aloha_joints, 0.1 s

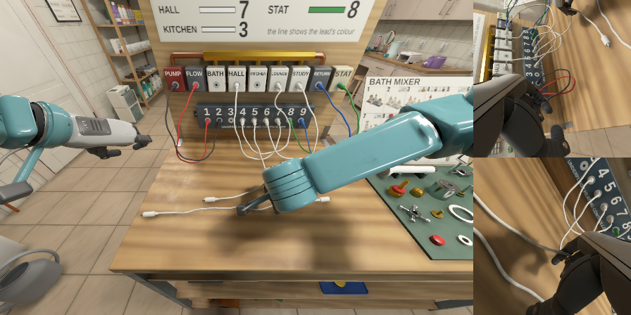R joints 121 24 -115 128 56 -87 102, 469 -106 23, 3 -23 -97, 100 5 2, 49, tips 15 3 124, 15 91 125, 6 43 74. L joints 147 74 -115 137 74 -57 0, 490 257 177, 51 31 -80, -52 85 0, 12, tips 18 -28 106, 17 -66 107, 6 -43 74. Torso joints 200. Base. Head 0 41. Camera 199 0 411, 75 0 -66, 0 -100 0
[2.557, 1.283, -1.999, 2.384, 1.291, -1.000, 0.003, 0.13, 0.018, -0.028, 0.106, 0.017, -0.066, 0.107, 0.006, -0.043, 0.074, 2.110, 0.415, -2.001, 2.242, 0.984, -1.512, 1.780, 0.51, 0.015, 0.003, 0.124, 0.015, 0.091, 0.125, 0.006, 0.043, 0.074, 0.200, 0.000, 0.000, 0.000, 0.001, 0.722]

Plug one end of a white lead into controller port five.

[2.557, 1.283, -1.999, 2.385, 1.291, -1.001, 0.004, 0.13, 0.017, -0.027, 0.107, 0.017, -0.066, 0.107, 0.006, -0.044, 0.074, 2.137, 0.441, -1.977, 2.242, 1.010, -1.495, 1.734, 0.52, 0.015, 0.002, 0.125, 0.015, 0.091, 0.125, 0.006, 0.043, 0.075, 0.200, 0.000, 0.000, 0.000, 0.002, 0.721]
